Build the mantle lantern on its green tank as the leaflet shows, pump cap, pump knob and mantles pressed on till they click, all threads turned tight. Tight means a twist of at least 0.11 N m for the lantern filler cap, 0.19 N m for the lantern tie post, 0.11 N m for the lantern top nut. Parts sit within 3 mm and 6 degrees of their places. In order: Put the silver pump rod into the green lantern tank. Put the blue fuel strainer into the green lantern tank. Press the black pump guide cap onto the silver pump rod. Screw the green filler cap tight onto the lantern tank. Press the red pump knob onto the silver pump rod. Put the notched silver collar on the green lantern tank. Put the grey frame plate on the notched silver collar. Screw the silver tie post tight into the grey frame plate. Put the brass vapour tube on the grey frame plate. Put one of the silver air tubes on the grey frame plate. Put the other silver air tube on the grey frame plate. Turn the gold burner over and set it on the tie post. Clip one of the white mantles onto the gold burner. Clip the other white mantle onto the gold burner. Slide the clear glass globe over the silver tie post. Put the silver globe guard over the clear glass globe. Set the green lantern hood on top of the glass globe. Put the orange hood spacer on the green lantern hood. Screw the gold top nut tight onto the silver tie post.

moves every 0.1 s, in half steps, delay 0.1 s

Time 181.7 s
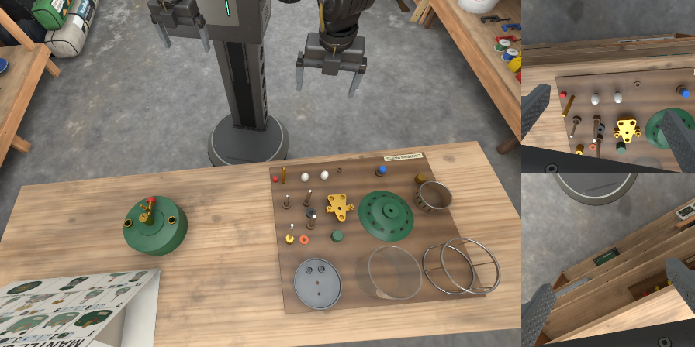C563 R440617411500600500598500478110e378535416 L531614360500600500598500478110e566534412

hold
R500496500 L500496500
R500488500e500488500 L500488500e500488500
R500478500e500476500 L500478500e500476500
R498466501e499464498 L498466501e502464499
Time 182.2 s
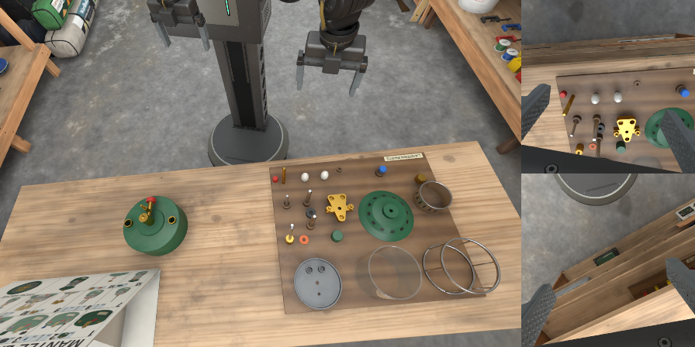C563 R440616411500600500598500478110e378534417 L531612360500600500598500478110e566533412

R499456503e500458500 L499456503e500458500
R500446500e499452503 L498446501e497452503
R500444500e501450506 L500444500e495452504
R500450500e500452504 L500450500e497454503
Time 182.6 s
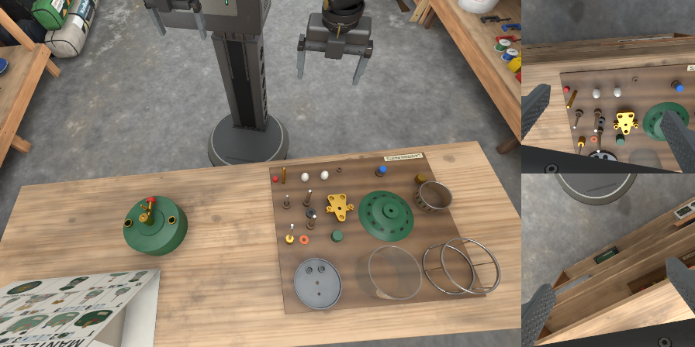C563 R440606411500600500598500478110e378526417 L531603360500600500598500478110e566525412

R498458501e500458500 L500458500e500458500
R500460500e499460498 L500460500e502458499
R500456500e500456500 L500456500e500456500
R500458500e500456500 L500456500e500456500
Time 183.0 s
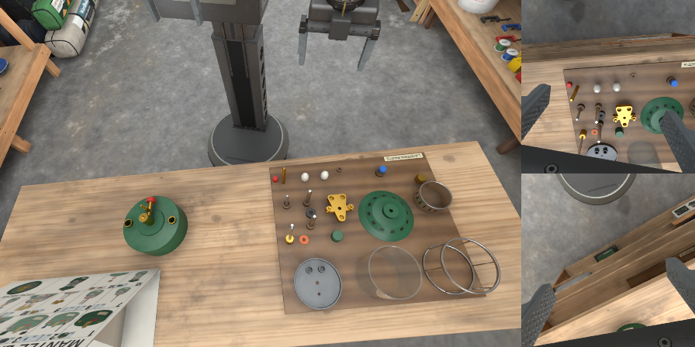C563 R440597411500600500598500478110e377517417 L531594360500600500598500478110e566515413

R499458503e500458500 L498456501e500458500
R499458503e499460498 L498458501e502458499
R500456500e500456500 L500456500e500456500
R499456498e500456500 L500456500e500456500
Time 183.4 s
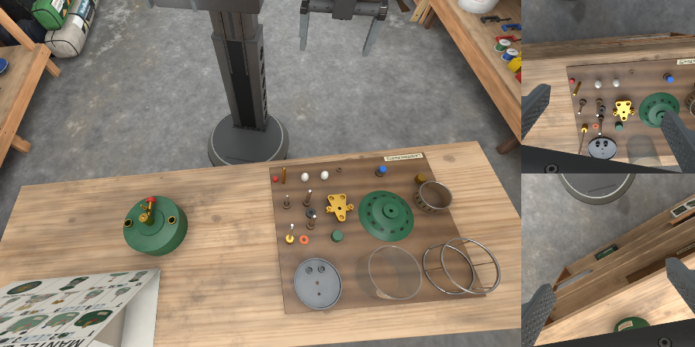C563 R440588411500600500598500478110e377508417 L531585360500600500598500478110e566507413

R500460500e502458499 L500458500e502458499
R500456500e500456500 L500456500e500456500
R500458500e500456500 L501458502e500456500
R500456500e500456500 L500458500e500456500
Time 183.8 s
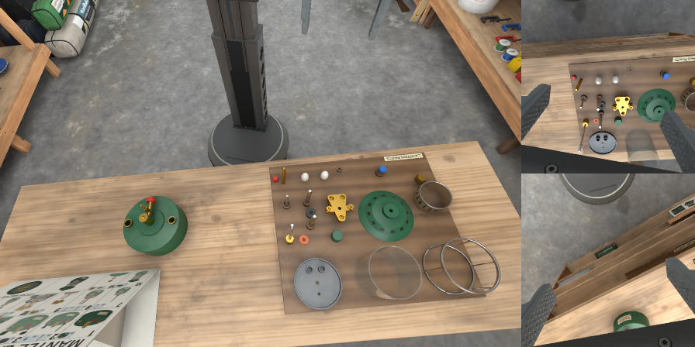C563 R440579411500600500598500478110e378499417 L531576360500600500598500478110e566498413

R499458503e499458498 L498458501e502458499
R500456500e500456500 L498454501e500456500
R500458500e499458498 L500458500e502458499
R500466500e502462495 L500466500e503462497
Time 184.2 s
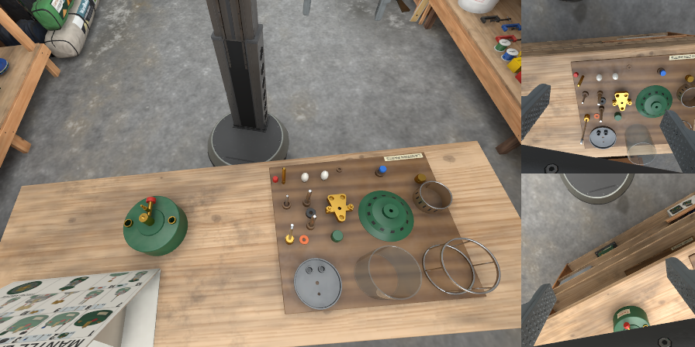C563 R440571411500600500598500478110e378490417 L531567360500600500598500478110e566489413

R498478501e501474493 L500480500e505472496
Re501488497 L500492500
R500498500 L500498500
hold
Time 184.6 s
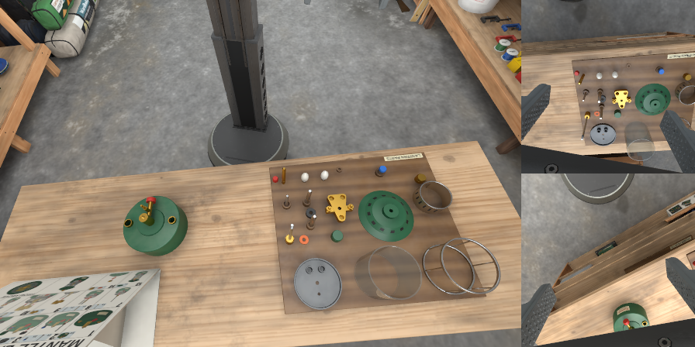C563 R440567411500600500598500478110e378485416 L531564360500600500598500478110e566483412

hold
hold
B501500499
B507500492
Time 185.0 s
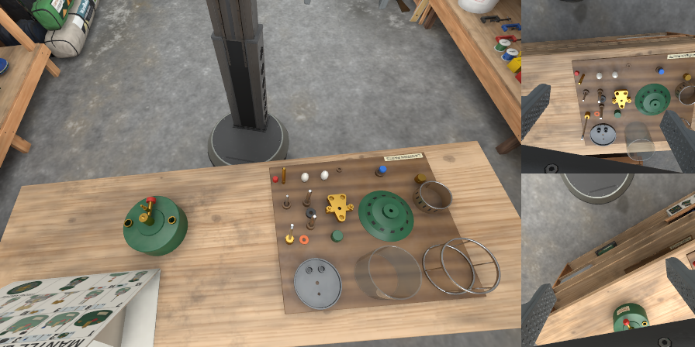C563 R440567411500600500598500478110e378485416 L531564360500600500598500478110e566483412

B519500478
B532499462
L488504483 B544498449
R485504483 B553497439
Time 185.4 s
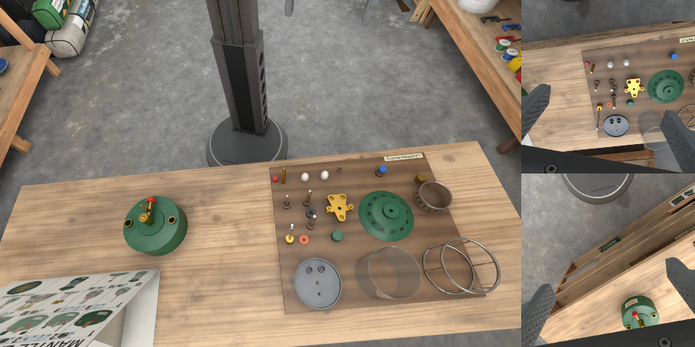C563 R432566404500600499595500470110e371485414 L518563346499600499595501470110e559483398

B558497434
B559496432
B558496433
L501494511 B553497440
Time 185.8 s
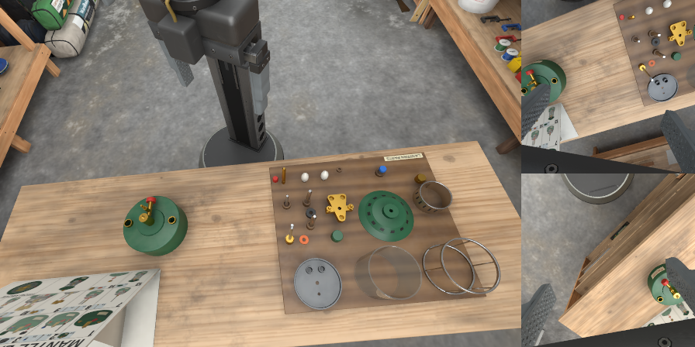C563 R405567384500600500587500451110e350485409 L477564309500600500587500451110e531483355

B546498448
B535498460
B523499473
L510498507 B510499491
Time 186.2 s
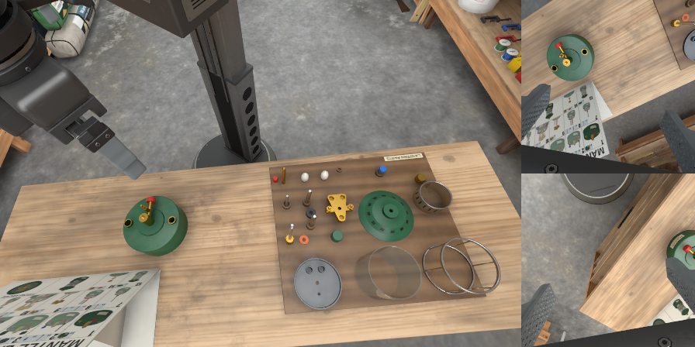C563 R384567375501600500579500439110e333485407 L445564291500600500579500439110e502483325

R513496509 L516496510 B503499507
B503499522
L511496506 B506500536
L502502495 B508500548
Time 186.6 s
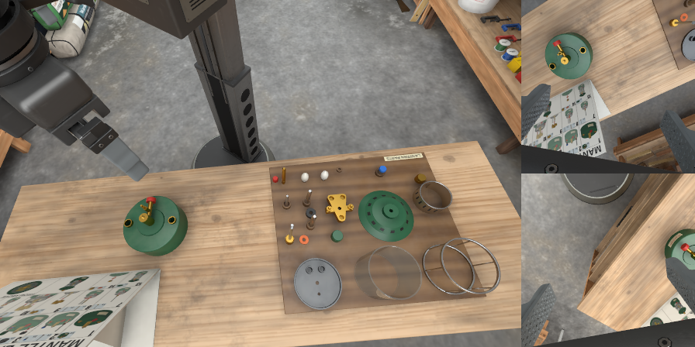C563 R387566374500600500581500442110e331485403 L451563292500600499581500442110e502483324

R494504487 B510500559
R496502491 L497502493 B512500567
B513500571
L507498506 B513500572
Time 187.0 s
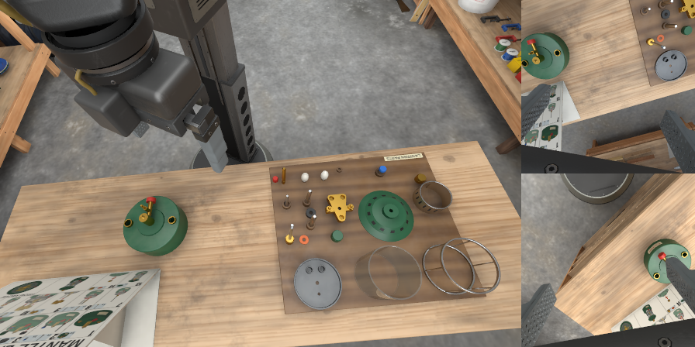C563 R396567360500600500590500457110e336485383 L474564292500600500590500457110e518483334

B512500570
B511500564
B510500554
B508500542
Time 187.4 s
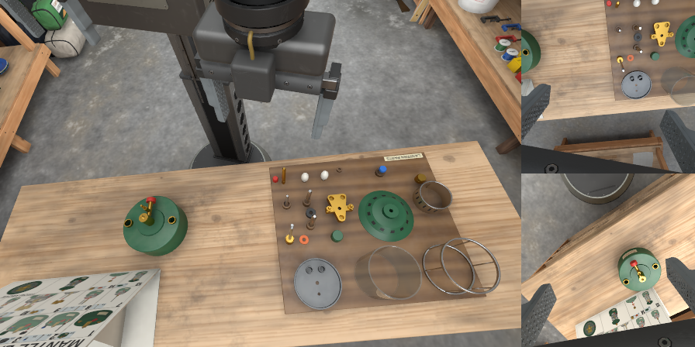C563 R411567352500600500597500476110e347485361 L501564300499600500597500476110e535483349

L493498499 B505500528
B503500513
L495498503
L496498502
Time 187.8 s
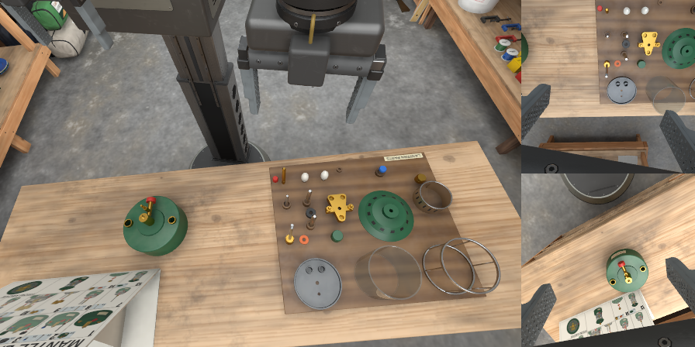C563 R416567349500600500599500483110e353485351 L509564303500600500599500483110e542483357

hold
R497500499
hold
hold
